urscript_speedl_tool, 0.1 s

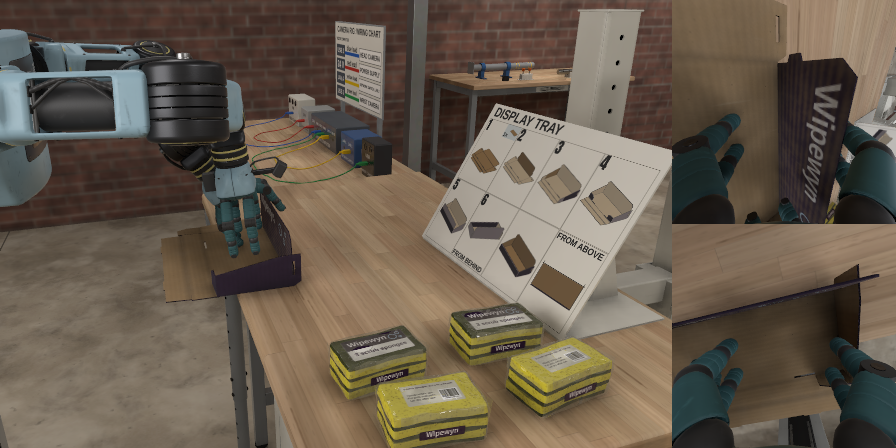R -162 392 964, 12 99 2, 8 1 -100, 95, tips 18 -56 131, 19 56 131, -19 55 131, -19 -56 131. L -160 412 1098, 57 80 18, 77 -60 24, 90, tips 19 53 131, 19 -53 131, -19 -54 130, -19 53 131. Base. Camera 460, 0 36 93, 100 1 0

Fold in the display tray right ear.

speedl(in_tool([0.028, -0.012, 0.115, 0.04, 0.01, -0.44]), a=5) # right
rq_move(37) # right
set_thumb([0.000, 0.000, 0.000]) # right
set_index([0.000, 0.000, 0.000]) # right
set_middle([0.000, 0.000, 0.000]) # right
set_ring([0.000, 0.000, 0.000]) # right
speedl(in_tool([0.000, 0.000, 0.000, 0.00, 0.00, 0.00]), a=5) # left
rq_move(31) # left
set_thumb([0.000, 0.000, 0.000]) # left
set_index([0.000, 0.000, 0.000]) # left
set_middle([0.000, 0.000, 0.000]) # left
set_ring([0.000, 0.000, 0.000]) # left
set_base([0.000, 0.000, 0.00])
